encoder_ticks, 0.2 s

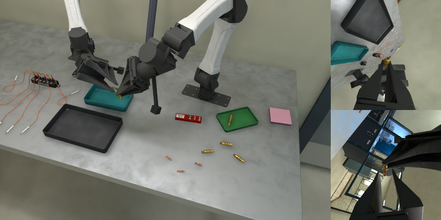R joints 42 -2 142 -50 75 48, 343 53 187, 55 83 -1, -55 37 75, 27. L joints 22 -19 125 27 49 -97, 363 94 188, 26 -82 -52, 55 -31 78, 11. Camera 861 480 763, -62 -29 -73, -42 91 0
2522,2030,3662,1483,2904,2600,27,2293,1832,3476,2354,2600,943,11

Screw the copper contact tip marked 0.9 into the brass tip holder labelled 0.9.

2552,2005,3659,1515,2931,2321,27,2293,1832,3476,2354,2600,943,6
